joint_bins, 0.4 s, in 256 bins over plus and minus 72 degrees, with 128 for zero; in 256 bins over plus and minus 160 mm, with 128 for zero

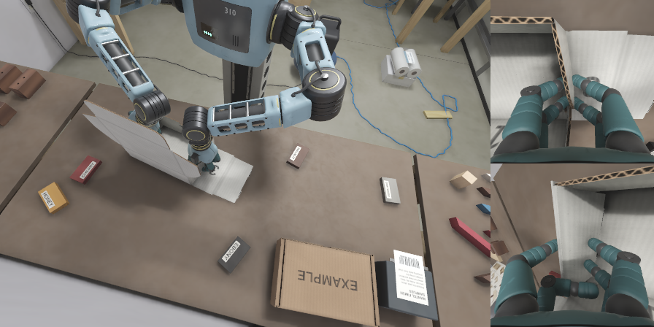R joints 105 9 -119 83 -84 96 158, 480 -123 857, 1 -54 -84, 0 84 -54, 36, tips 19 -22 127, 19 30 131, -19 26 130, -19 22 85. L joints 97 34 -108 99 -86 75 153, 471 121 821, 0 -1 -100, 0 100 -1, 0, tips 20 5 128, 19 -8 129, -19 -10 131, -19 4 128. Torso joints 609. Base. Camera 728 349 1489, -43 -15 -89, -43 90 6

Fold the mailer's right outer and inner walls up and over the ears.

131 133 127 133 127 128 127 81 128 128 128 128 128 128 128 128 128 128 128 128 128 128 128 128 128 128 128 0 128 128 128 128 128 128 128 128 128 128 128 128 128 128 128 128
